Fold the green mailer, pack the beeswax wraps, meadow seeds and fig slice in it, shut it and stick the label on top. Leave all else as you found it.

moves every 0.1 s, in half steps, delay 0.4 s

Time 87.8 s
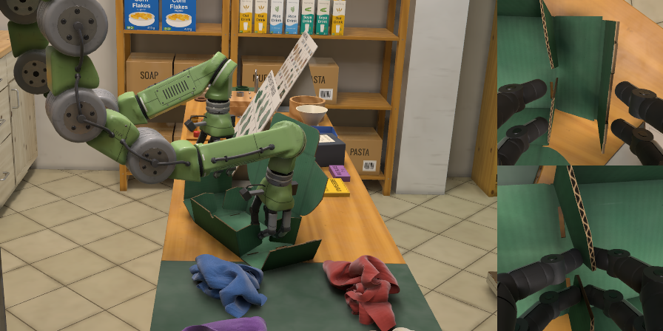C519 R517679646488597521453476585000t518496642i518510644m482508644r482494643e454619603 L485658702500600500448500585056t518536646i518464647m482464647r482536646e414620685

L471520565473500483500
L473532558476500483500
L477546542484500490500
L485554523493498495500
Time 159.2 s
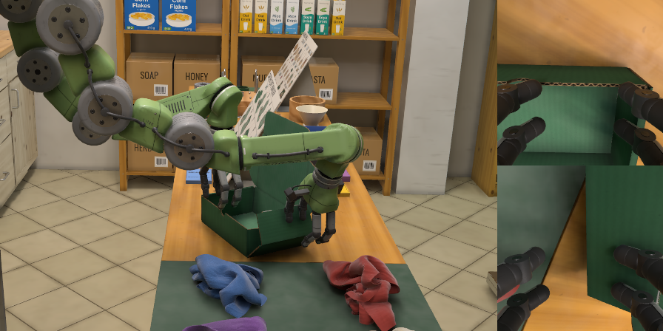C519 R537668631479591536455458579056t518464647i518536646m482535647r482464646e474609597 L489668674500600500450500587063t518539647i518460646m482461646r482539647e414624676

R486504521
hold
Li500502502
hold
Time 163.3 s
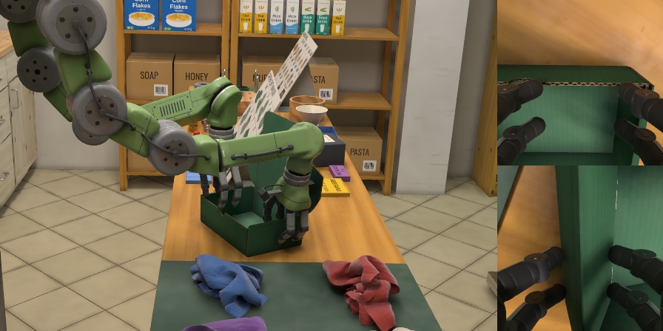C519 R527680650486597522451474583033t518482647i518531646m482531646r482481647e464616607 L489668674500600500450500587062t518539647i518461646m482461646r482539647e414624676

R503502495t500505500m500499500r500505500
R502502496t500505500m500498499r500505500
Rt500506500i500499500m500498499r500506500 Li500496502
Rt500500499m500498499r500506499
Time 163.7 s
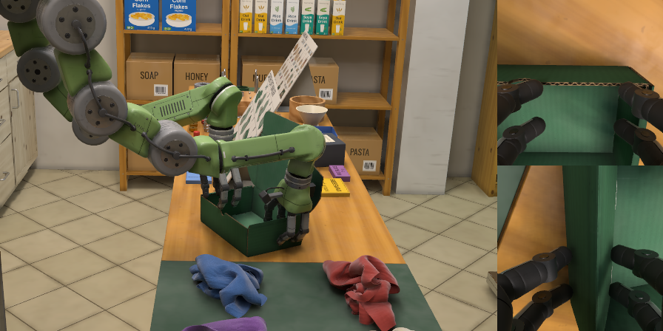C519 R528681648487597523451474583030t518488647i518534647m482533647r482487647e464616607 L489668674500600500450500587062t518539647i518461646m482461646r482539647e414624676

R500502500t500506497i500490498m500491498r500508497
Rt500518490i500471491m500471491r500523486
Rt500527484i500456482m500456482r500536474
Rt500529481i500455478m500455478r500539470
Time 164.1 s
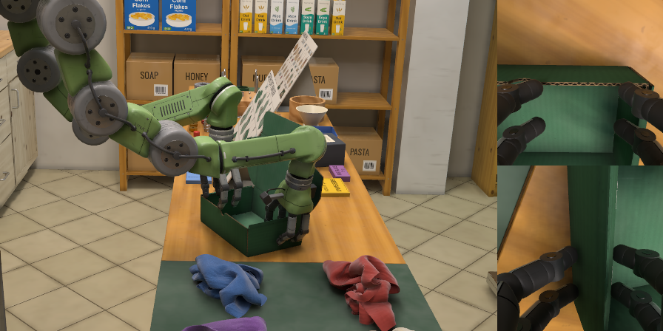C519 R528681648487597522451474583027t518492647i518535647m482535647r482491647e465616606 L489668674500600500450500587062t518539647i518461647m482461646r482539647e414624676

Rt500524484i500462481m500462481r500533476
Rt500519487i500467482m500467483r500528480 Li500493502
R494498505 L497500505t500505500i500486502m500495500r500505500
R494500505 L495478504t500511500i500478501m500489500r500511500
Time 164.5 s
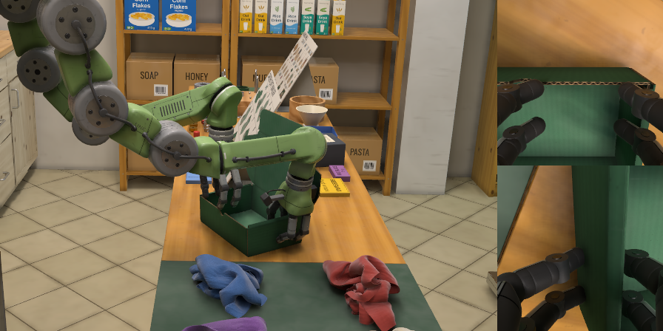C519 R529682647487597522451475583002t518502642i518520645m482521644r482502641e465616606 L489669673500600500451500587060t518539647i518463646m482461646r482539647e414624676

R494502505 L504462492t500515500i500471498m500484500r500515500
R496502501 L518458475t500513500i500486498m500486500r500514500
R496502498t500518488r500527481 L533470458500498500500i500498499
R497504497 L541484446499496498500i500504500
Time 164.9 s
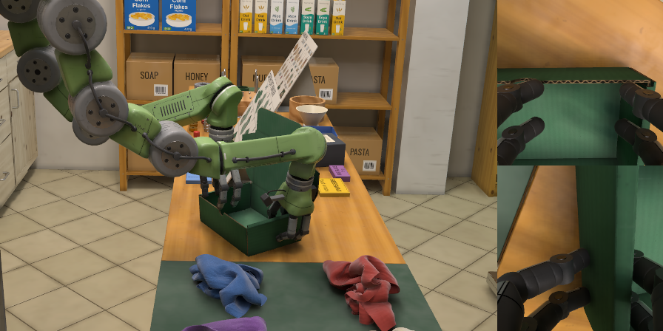C519 R528682648487597522451474583002t518502642i518521645m482521644r482502641e464616606 L488667674499600501451499587077t518544647i518452648m482457647r482544647e414623676

L547492441i500504500
Ri500466481m500466482 L547496441497498497500
L542502447496498498500
L530514458
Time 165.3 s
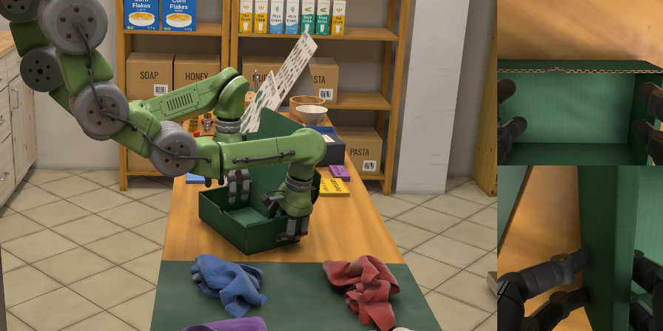C519 R528683648487597522451474583002t518502642i518521645m482521644r482502641e464616607 L495661666499600501449498586101t518557647i518440647m482443647r482557647e421619673

L516516472
Rt501517489m500466481r500526481 L504510486
hold
hold
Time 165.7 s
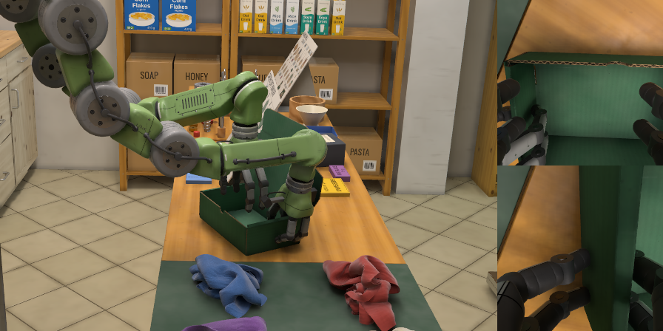C519 R528683648486597522451474583002t518503642i518521645m482521644r482502642e465616607 L503661656499600500448499586099t518557647i518442646m482443647r482557647e428615669

hold
hold
L497498503
R496500501 L497498505
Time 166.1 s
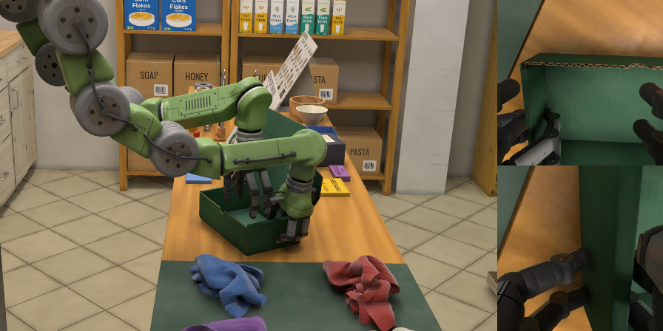C519 R528683648486597522451474583002t519502642i518521645m482521644r482502642e465616607 L505663653499600500448500586099t518557647i518442646m482443647r482557647e430613667

Rt500516490i500466480m500465481r500525482
hold
R496498501
hold
L497500500
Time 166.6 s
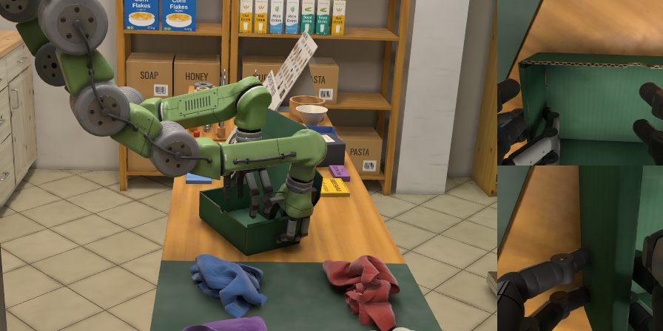C519 R528683648486597522451474583002t519502642i518521645m482521644r482502642e465616607 L505663654500600500448500586099t518557647i518442646m482443647r482557647e430614667

L497510503
Ri500466480m500465480r500525483 L497518503
L496520501
L496516501
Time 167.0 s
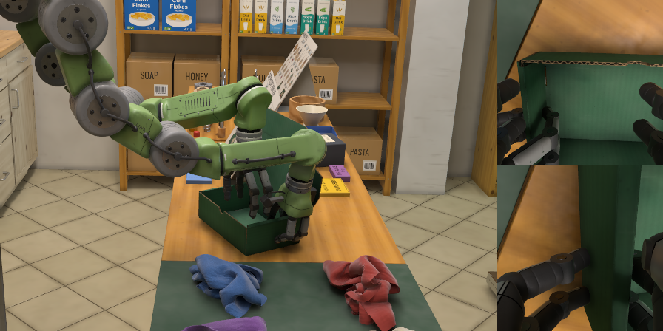C519 R528683648486597522451474583002t518502642i518520645m482521644r482502642e464616607 L505663654500600500448500586099t518557647i518442646m482443647r482557647e430614667

L494514502
L495512504
L492514506
L491516508
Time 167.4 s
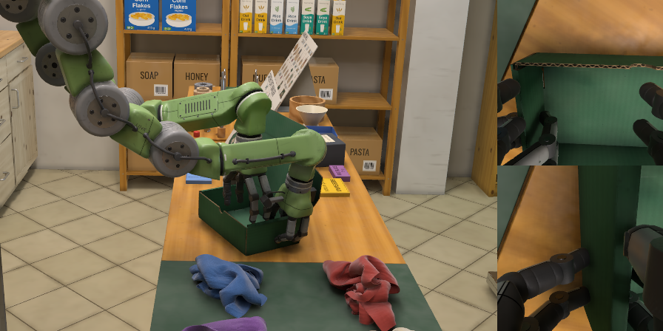C519 R528683648486597522451474583002t518502642i518520645m482521644r482502642e464616607 L505667654499600500448500586099t518557647i518442646m482443647r482557647e429615668

L492520509i500502501
Rt500515491r500524484 L492524509
L490526510505498503500i500504501
L489530512m500504502
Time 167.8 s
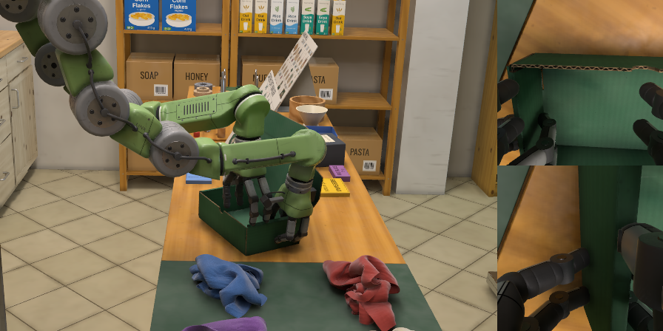C519 R528683648486597522451474583002t518502642i518520645m482521644r482502642e465616607 L505668654501600499448502586101t518557647i518441646m482441646r482557647e429615668

L487532513i500507502
Ri500465479m500465479 L486536514m500506503
L486538514i500510503m500508503
L486542514
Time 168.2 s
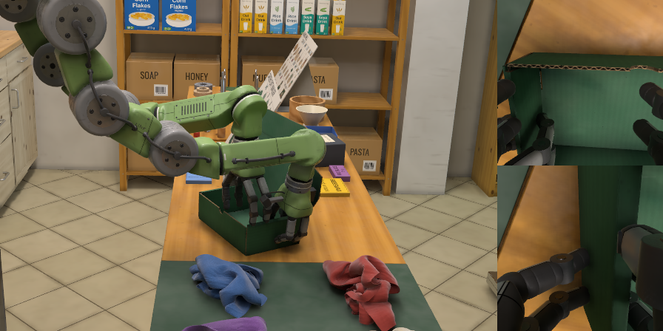C519 R528683648487597522451475583002t518502642i518520645m482521644r482502642e465616607 L505669655503600497449504586103t518557647i518438645m482439645r482557647e428616669

L484546515i500513504m500511503
L484550515i500515504m500513503
L484554515i500518505m500516504
L484556515i500521505m500518504
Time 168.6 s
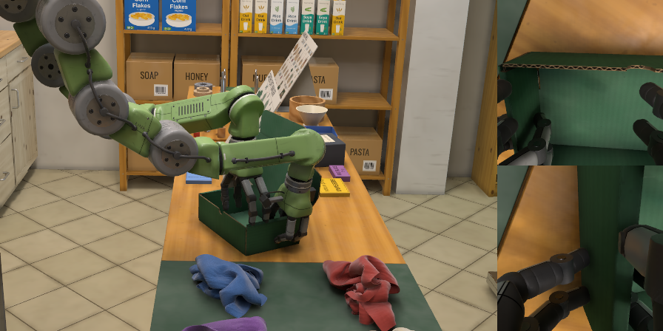C519 R528683648487597521451475583002t518502642i518520645m482521644r482502642e465616607 L504670656505600495449507586106t518557647i518435645m482436645r482557647e426618670

L484556513i500523505m500520504
Ri500465478r500524485 Li500525505m500522504
Li500527505m500524504
Rt500514492m500465478 Li500529505m500525504
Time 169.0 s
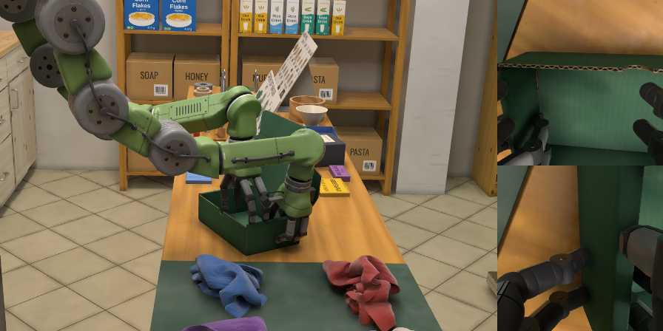C519 R528683648487597521451475583002t518502642i518520645m482521645r482502642e465616607 L504671657507599492450510586109t518557647i518433644m482433644r482557647e424619672

Rt500511494i500472485m500472485r500518489 Li500530505m500527505
R497496503t500504498i500490496m500490496r500507497 Li500532505m500528505
R495496504t500499500i500501500m500501500r500499500 Li500533504m500529504
R494496508t500499500i500501500m500501500r500499500 Li500534504m500530504
R493498511t500499500i500501500m500502500r500499500 Li500535503m500530503
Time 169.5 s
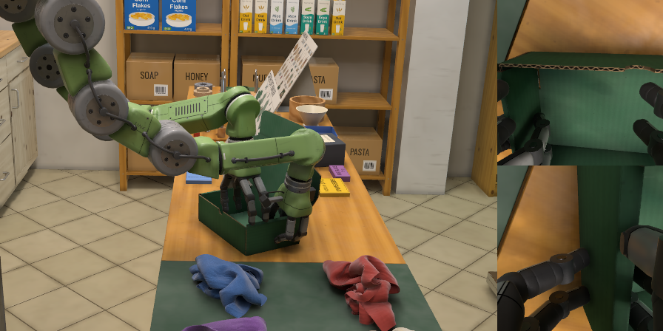C519 R528683648487597521451475583002t518502642i518520645m482521645r482502642e465616607 L504671657507599491450511586108t518557647i518434644m482435644r482557647e424619672

R493500511t500499499i500502500m500502500r500499499 Li500535503m500531503
R495502509t501494500i500506500m500506500r500494500 Li500536502
Rt501485501i500506501m500505501r500485501 Li500536502m500531503
Rt501482502i500504501r500482502 Li500537502m500531502
